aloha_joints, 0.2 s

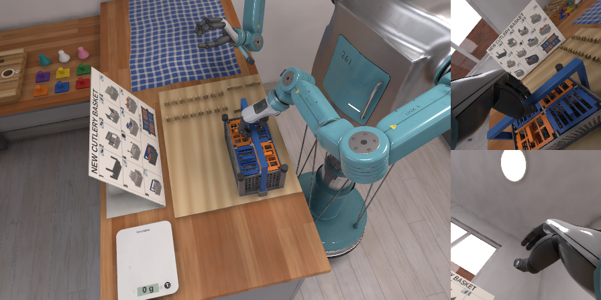R joints 47 81 -103 115 -91 -95 146, 403 -387 314, 100 0 0, 0 0 100, 33, tips 15 23 124, 21 70 125, 4 71 126. L joints 82 7 -101 108 38 -80 93, 393 -72 183, 2 -3 -100, -96 28 -2, 13, tips 16 -33 124, 22 -60 125, 5 -61 125. Torso joints 498. Base. Camera 731 475 1027, -23 -51 -83, -88 47 -5
[1.424, 0.127, -1.759, 1.884, 0.664, -1.402, 1.624, 0.13, 0.016, -0.033, 0.124, 0.022, -0.060, 0.125, 0.005, -0.061, 0.125, 0.818, 1.405, -1.795, 2.002, -1.581, -1.656, 2.548, 0.34, 0.015, 0.023, 0.124, 0.021, 0.070, 0.125, 0.004, 0.071, 0.126, 0.498, 0.000, 0.000, 0.000]

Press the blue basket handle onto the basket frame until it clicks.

[1.411, 0.125, -1.769, 1.872, 0.650, -1.392, 1.625, 0.00, 0.020, -0.064, 0.110, 0.020, -0.039, 0.115, 0.005, -0.050, 0.120, 0.819, 1.404, -1.794, 2.000, -1.580, -1.655, 2.549, 0.34, 0.015, 0.023, 0.124, 0.021, 0.070, 0.125, 0.004, 0.071, 0.126, 0.498, 0.000, 0.000, 0.000]
